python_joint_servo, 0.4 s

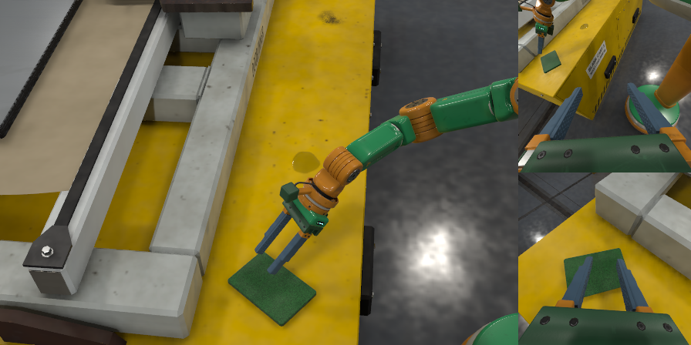R joints 24 51 -16 85 -140 56 19, 505 -375 82, 68 -13 -72, -17 -99 2, 42. L joints 36 49 -27 108 112 -88 112, 302 68 185, -19 -79 -58, -94 31 -12, 80. Torso joints 615. Camera 896 244 1048, -38 -60 -71, -80 59 -7
right.servo_j([0.411, 0.896, -0.288, 1.478, -2.450, 0.970, 0.332])
right.gripper.move(0.042)
left.servo_j([0.631, 0.854, -0.475, 1.885, 1.952, -1.531, 1.960])
left.gripper.move(0.080)
torso.move(0.615)

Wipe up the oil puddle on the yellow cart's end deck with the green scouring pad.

right.servo_j([0.447, 0.844, -0.317, 1.404, -2.488, 0.948, 0.327])
left.servo_j([0.631, 0.854, -0.475, 1.884, 1.953, -1.532, 1.958])
